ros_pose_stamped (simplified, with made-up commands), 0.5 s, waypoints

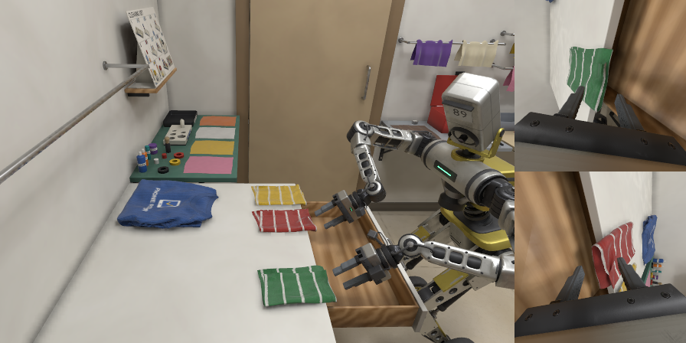R 554 8 803, 81 -11 -58, 57 -6 82, 61. L 593 289 806, 81 -11 -57, -56 8 -82, 56. Base. Camera 960 928 1526, -15 -87 -48, -99 16 2
right_pose: {position: {x: 0.5545, y: 0.0078, z: 0.8030}, orientation: {x: 0.664, y: 0.589, z: 0.302, w: 0.347}}
right_gripper: {position: 0.0608}
left_pose: {position: {x: 0.5931, y: 0.2894, z: 0.8060}, orientation: {x: -0.584, y: 0.667, z: -0.348, w: 0.307}}
left_gripper: {position: 0.0563}
base: {forward: 0.0000, left: 0.0000, turn_left: 0.000}

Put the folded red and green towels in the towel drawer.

right_pose: {position: {x: 0.5609, y: 0.0072, z: 0.7976}, orientation: {x: 0.664, y: 0.589, z: 0.302, w: 0.347}}
left_pose: {position: {x: 0.6003, y: 0.2882, z: 0.8004}, orientation: {x: -0.584, y: 0.667, z: -0.348, w: 0.307}}
base: {forward: 0.0006, left: 0.0000, turn_left: 0.000}
